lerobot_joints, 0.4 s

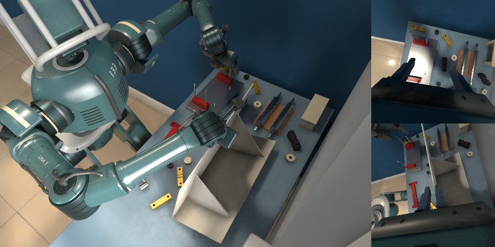R joints 103 10 -87 72 -54 73 -29, 466 106 294, -18 56 -81, 98 5 -18, 13. L joints 110 88 -98 135 -101 115 129, 299 426 207, 2 44 -90, 100 -4 0, 86. Torso joints 327. Base. Camera 698 -301 950, -40 45 -80, 81 59 -7
{"right_j1.pos": 103.3, "right_j2.pos": 10.2, "right_j3.pos": -87.4, "right_j4.pos": 71.8, "right_j5.pos": -53.5, "right_j6.pos": 73.3, "right_j7.pos": -28.7, "right_grip.pos": 12, "left_j1.pos": 110.0, "left_j2.pos": 88.4, "left_j3.pos": -98.0, "left_j4.pos": 134.8, "left_j5.pos": -101.4, "left_j6.pos": 115.5, "left_j7.pos": 128.8, "left_grip.pos": 79, "t1.pos": 327.0, "forward.pos": 0.0, "left.pos": 0.0, "turn_left.pos": 0.0}

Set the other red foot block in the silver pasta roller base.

{"right_j1.pos": 102.1, "right_j2.pos": 6.6, "right_j3.pos": -87.7, "right_j4.pos": 62.5, "right_j5.pos": -55.4, "right_j6.pos": 74.8, "right_j7.pos": -35.1, "right_grip.pos": 19, "left_j1.pos": 110.0, "left_j2.pos": 88.4, "left_j3.pos": -98.0, "left_j4.pos": 134.8, "left_j5.pos": -101.4, "left_j6.pos": 115.5, "left_j7.pos": 128.8, "left_grip.pos": 79, "t1.pos": 327.0, "forward.pos": -0.1, "left.pos": 0.1, "turn_left.pos": 0.0}
